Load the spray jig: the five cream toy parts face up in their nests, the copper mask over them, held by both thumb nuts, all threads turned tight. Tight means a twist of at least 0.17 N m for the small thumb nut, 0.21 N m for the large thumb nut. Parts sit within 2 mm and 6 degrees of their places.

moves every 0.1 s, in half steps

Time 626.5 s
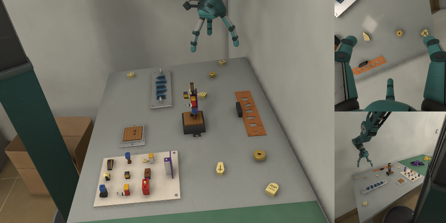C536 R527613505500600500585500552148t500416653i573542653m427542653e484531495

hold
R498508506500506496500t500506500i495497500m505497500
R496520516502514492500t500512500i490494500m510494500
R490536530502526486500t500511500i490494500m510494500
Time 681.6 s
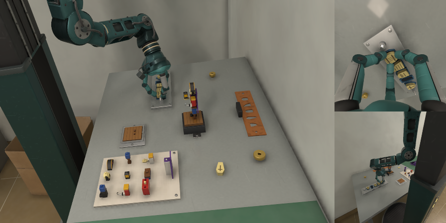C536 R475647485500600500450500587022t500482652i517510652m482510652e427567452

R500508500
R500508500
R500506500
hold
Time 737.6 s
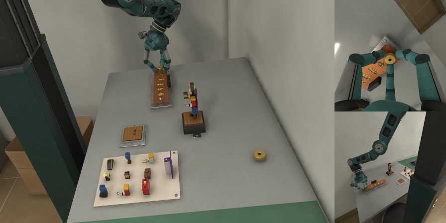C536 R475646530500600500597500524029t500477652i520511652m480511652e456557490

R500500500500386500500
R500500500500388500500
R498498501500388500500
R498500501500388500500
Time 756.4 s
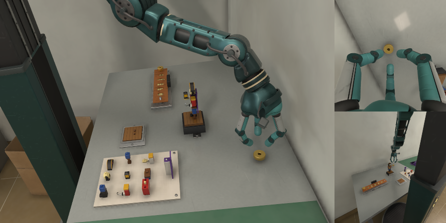C536 R542636399500600500424500565035t500474652i522513652m478513652e473553437

hold
hold
R500502500
R500510500e500512500
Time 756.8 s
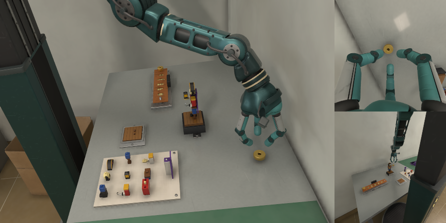C536 R542636399500600500424500565035t500474652i522513652m478513652e473553437

R500524500e498526501
R500534500e498538501
R500536500e500538500
R500526500e500528500
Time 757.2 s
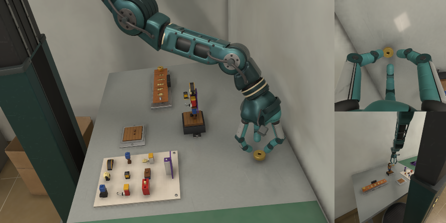C536 R542643399500600500424500565035t500474652i522513652m478513652e473560437

R500510500
hold
hold
hold
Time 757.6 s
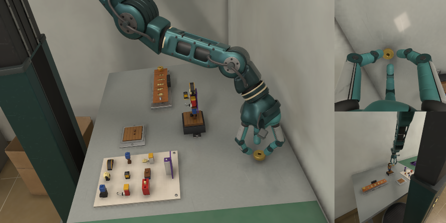C536 R542644399500600500424500565035t500474652i522513652m478513652e473561437

hold
R502480499t500498500i503502500m498501500
R503462501
R507462505t500498500
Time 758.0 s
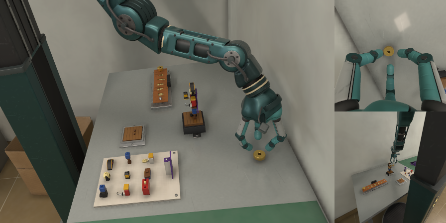C536 R542640399500600499424500565038t500473652i524514652m477514652e472562437

R509472509
R509484504
hold
hold
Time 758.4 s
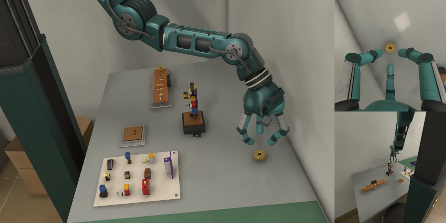C536 R543636400500600499424500565040t500472652i525514652m476514653e472562438

R500500500
hold
R500510500e498512501
R500526500e498526501
R500536500e498538501
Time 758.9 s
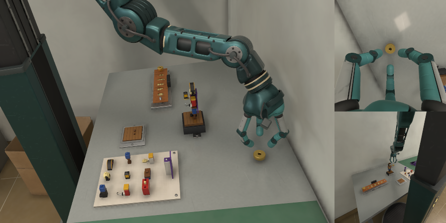C536 R543639400500600499424500565040t500472652i525514652m476514653e472565438

R500534500e498536501
R500522500e498524501
hold
hold
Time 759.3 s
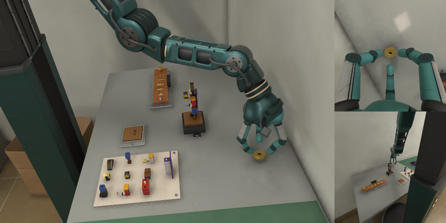C536 R543644400500600500424500565040t500472652i525514652m476514653e472570438

hold
hold
R501516502
R501530502
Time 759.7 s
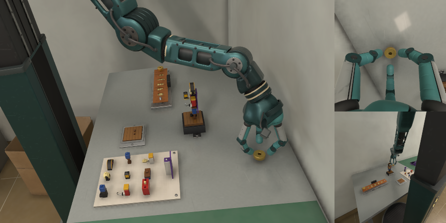C536 R543645400500600500424500565040t500472652i525514652m476514653e472570438

R500534500
R500528500
R500520500
R500512500
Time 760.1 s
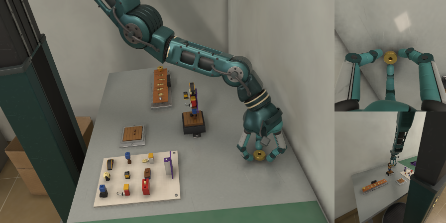C536 R544651400500600500424500565040t500472652i525514652m476514653e475568437

R500506500
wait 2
Rt500502500i498499500m503499500
Rt500505500i496498500m504497500
hold
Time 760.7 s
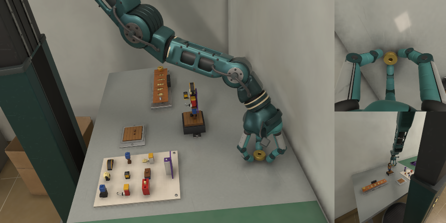C536 R544651400500600499424500565036t500474652i523513652m478513653e475567437

Rt500505500i496498500m505497500
Rt500505500i496498500m505497500
Rt500505500i496498500
Rt500501500i499499500m502499500
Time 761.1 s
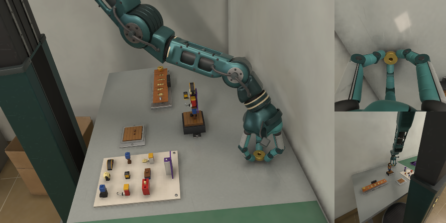C536 R544651400500600499424500565028t500479653i520512653m481511653e475567437

R498502501t500508496i489494495m511494494
Rt500516492i479488488m521488487
Rt500521489i473485483m527484482
R501498502m526485483
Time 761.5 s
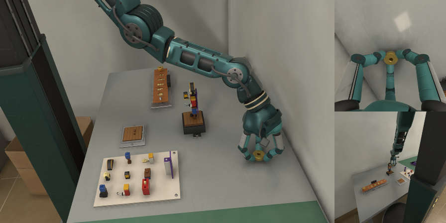C536 R543652400500600500424500565024t500480652i519511652m483510652e475568437

R503488505500498500500t500514493i481489489m518490489
R506478515500496500500t500513494i481489490m517490491
R509474540500490500500
R515474569500482500500t500514493i480488488m519489489
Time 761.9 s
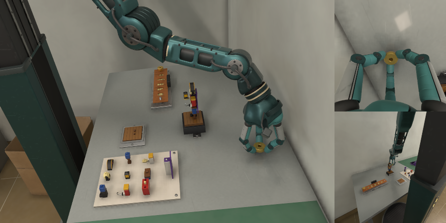C536 R545648404500600499422500562024t500480652i519511652m483510652e473569439

R515478596500476500500t500516492i477487487m522488487
R512478611500472500500t500518491i475486485m524487485
R504480617500470500500t500519490i474485483m525486484
R499480620502468499500
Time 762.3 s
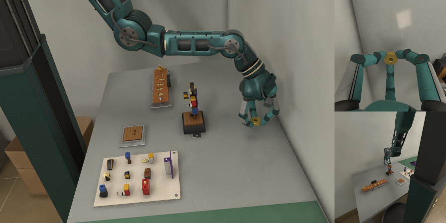C536 R547643430500600499410501543024t500481652i519511652m483510652e468574449

R491482617503468501500m525486484
R483482616503468501500
R475482614500468500500
R470480612500468500500
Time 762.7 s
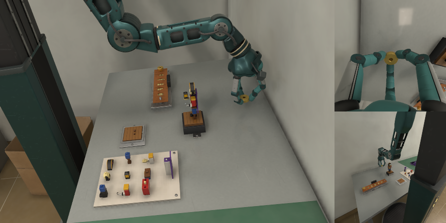C536 R543639454501600499402501520024t500481651i519511652m483510652e460577457

R462480610503468501500
R458480602503468501500
R457482587501470502500
R460484570501474502500
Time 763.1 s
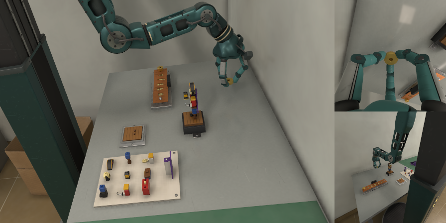C536 R534635475500600499400500497024t500481651i519511652m483510652e453580461

R469488550502482499500
R478494532502488499500
R490496516
hold
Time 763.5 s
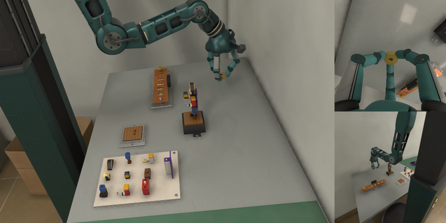C536 R530633481501600500401501490024t500481651i519511652m483510652e449581462

R502500499501500502500
Rm525487484
Rm525487484
Rm525487484 B499500500
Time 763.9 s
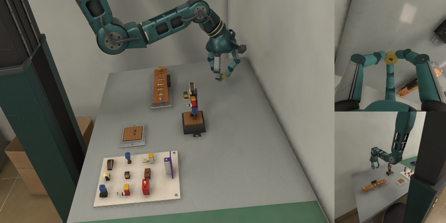C536 R530633481500600500401500490024t500481651i519511652m483510652e449581462

Rm525487484 B493500500
Rm525487484 B481500500
Rm525487484 B466500502
R491494500m525487484 B454500504
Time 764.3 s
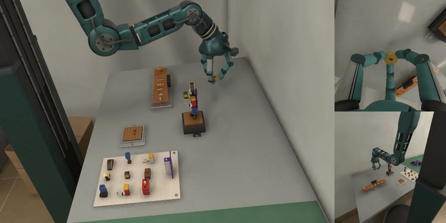C536 R522634479499600500400499490024t500481651i519511652m483510652e442581461

Rm525487484 B445499505
Rm525487484 B439499504
Rm525487484 B437499502
Rm525488484 B440500500
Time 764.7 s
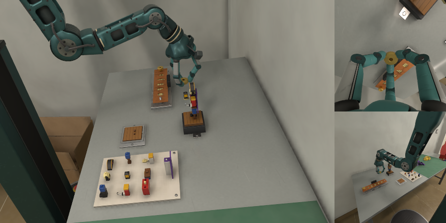C536 R494633478500600500401500490024t500481651i519511652m483510652e417581459

Rm525488484 B446500500
Rm525488484 B454499500
Rm525488485 B465499501
Rm525488485 B479499499
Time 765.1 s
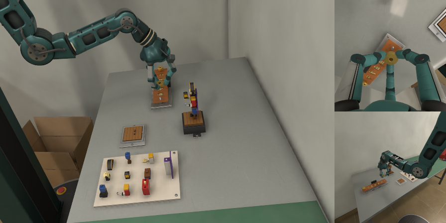C536 R477633477500600500401501489024t500481651i519511652m483510652e396581458

Rm525488485
Rm525488485
Rm525488485
Rm525488485
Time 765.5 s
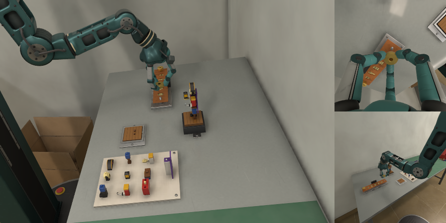C536 R476634477500600500401500490024t500481651i519511652m483510652e395581458

Rm525488485
Rm525488485
Rm525488485
Rm525488485
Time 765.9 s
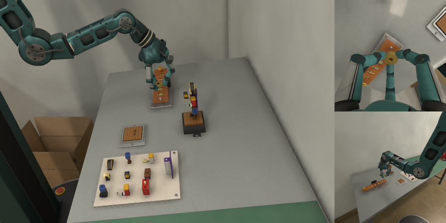C536 R476633477500600500401500490024t500481651i519511652m483510652e395581458

Rm525488485
Ri473485483m525488485
R497502499m525489485 B500500500
R495512498m525489485
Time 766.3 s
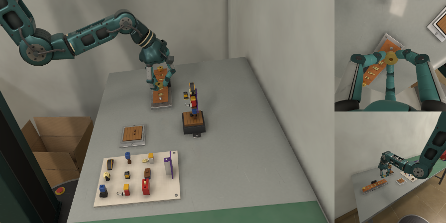C536 R476634477500600500401500490024t500481651i519511652m483510652e395581458

R495518498m526489485
R497512499m526489485
R500504500m526489485
Rm526489485
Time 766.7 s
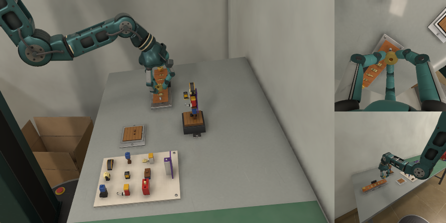C536 R475636477500600500401500490024t500481651i519511652m483510652e394581457

Rm526489485
R500504500m526489485
R503524501m526489485
R504536500m526489485
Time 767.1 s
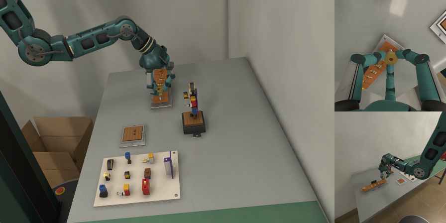C536 R475640477500600500401500490024t500481651i519511652m483510652e394581457

R503530501m526489485
R500520500m526489485
R500514500m526489485
R500510500499504498500m526489485
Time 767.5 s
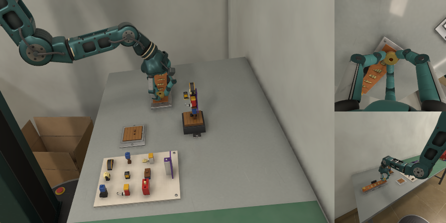C536 R476643477500600500400500490024t500481651i519511652m483510652e395581458

R500506500499512498500t501518491m526489485
R502506499500526500500t501518491i473484482m526489485
R502502499501546502500t501518491m526489485
R501500497500568500500t501518491i474485483m526489485
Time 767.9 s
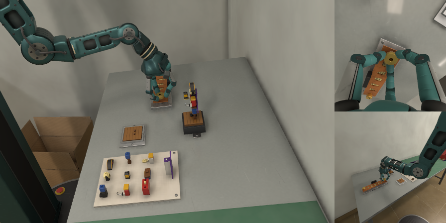C536 R476644477500600500401500516024t500481651i519511652m483510652e395580459

R501500497498590501500t501518491m526489485
R501500497498606501500t501518491m526489485
R501500497500612500500t501519491m526489485
R501500497500612500500t501518491m526489485
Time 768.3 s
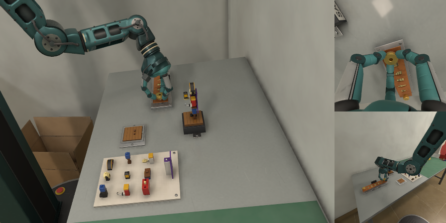C536 R476644476500600500440500580024t500481651i519511652m483510652e403578464

R501500497498614501500t501518491m526489485
R501500497498614501500t501518491m526489485
R501500497500614500500t501518491m526490485
R501500497500612500500t501518491m526490485
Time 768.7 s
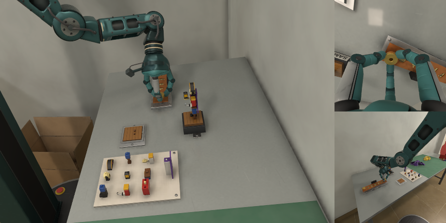C536 R476644476500600499508500600024t500481651i519511652m483510652e418570470

R502500499501612502500t501518491m526490485
R502500499503614501500t501518491m526490485
R500500500502614499500t501518491m526490485
R500500500502614499500t501518491m526490485
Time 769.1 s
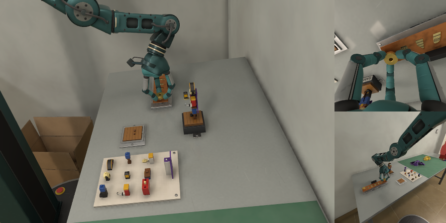C536 R475644476500600499585500553024t500481651i519511652m483510652e431560470

R500500500503614501500t501518491m526490485
R502500499503614501500t501518491m526490485
R502500499502614499500t501518491m526490485
R502500499502614499500t501518491m526490485
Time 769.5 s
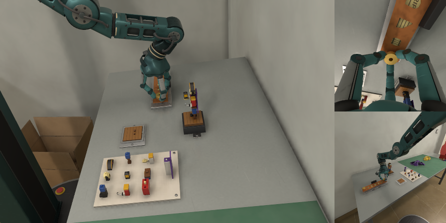C536 R475645476499600499597500474024t500481652i519511652m484510652e433560463

R502500499502616499500t501518491m526490486
R503500501501616497500t501518491m526490486
R503500501501614497500t501519491m525490486
R503500501503614496500t501519491m526490485
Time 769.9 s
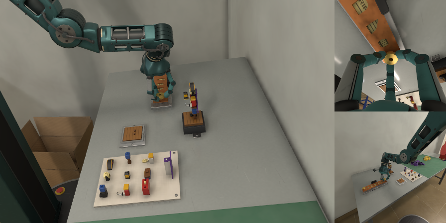C536 R475645476499600499546499411024t500480652i519511652m483510652e422570457

R502500499503616496500t501519491m526490485
R502500499503616496500t501519490i473485482m526490485
R504500498501616497500t501519490m526490485
R504500498501614497500t501519490m526490485
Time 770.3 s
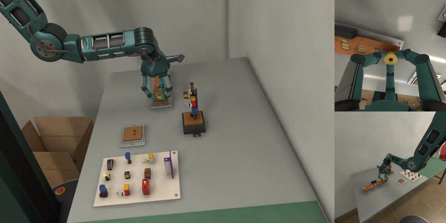C536 R475645477498600499465499406024t500480652i519511651m483510652e406577455

R504500498500612496500t501519490m526490485
R504500498500606496500t501519490i474485483m526490485
R504500498500590496500t501519491m526490485
R504500498500570496500t501519491m526490485
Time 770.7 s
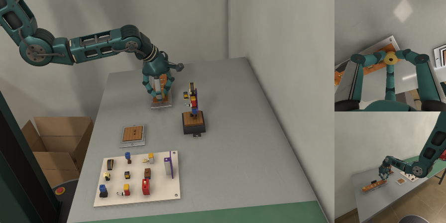C536 R475645477499600500416499446024t500480652i519511651m483510652e396580456

R504500498501538497500t501519491m526490485
R502500499499514498500t501518491m526490485
R502500499499502498500t501518491m526490485
Rt501518491m526490485
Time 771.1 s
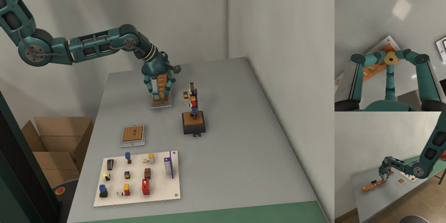C536 R475645477500600500408500462024t500480652i519511652m483510652e395581457

Rt501518491m526490485
R502500499499498498500t501513494i481489489m519493490
R502500499500488500500t500504499i494497498m506498498
R501500497500470500500t500499500i501500500m499500500
R501500497500442500500t500499500
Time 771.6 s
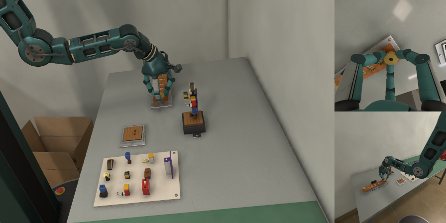C536 R475645477500600500412500453026t500479652i520511652m482510653e395581456

R501500497500416500500t500498500i501501500m499501500
R503500496500398500500t500498500i502501500m499501500
R503500496502388499500t500498499i503501500m498501499
R502498499502384499500t500498499i501501500
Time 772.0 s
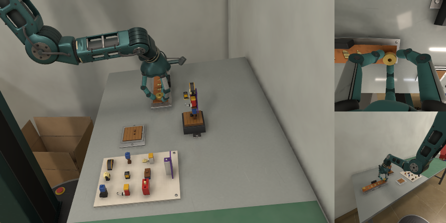C536 R475645476500600499463499407032t500476652i521512652m480512653e404578455

R503498501502384499500
R503498501500384500500
R501498502501386502500m498501500
R500500500501384502500
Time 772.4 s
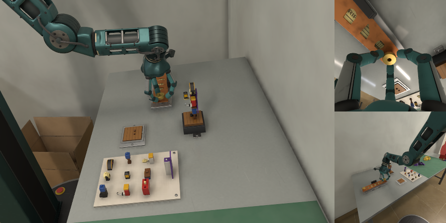C536 R476645476501600500546500411034t500475652i522513652m479512652e419571456

R500500500500384500500t500500501
R501498502500384500500
R501498502500384500500t500499501i501500501
R499498503498384501500
